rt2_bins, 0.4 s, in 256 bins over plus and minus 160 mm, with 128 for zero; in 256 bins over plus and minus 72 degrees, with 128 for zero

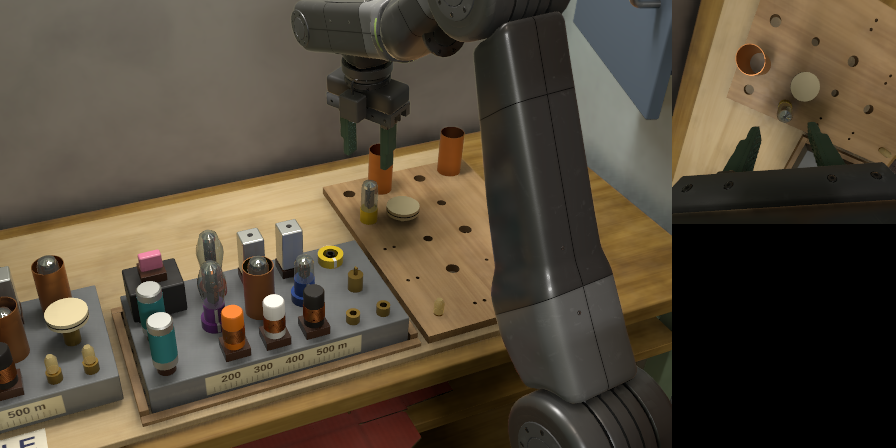R 614 -85 948, 3 -7 -100, -92 -39 0, 55. Base. Camera -268 468 1575, 70 -40 -59, -49 -87 1

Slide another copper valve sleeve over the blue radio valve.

0 173 84 115 134 130 128 127 128 128 128
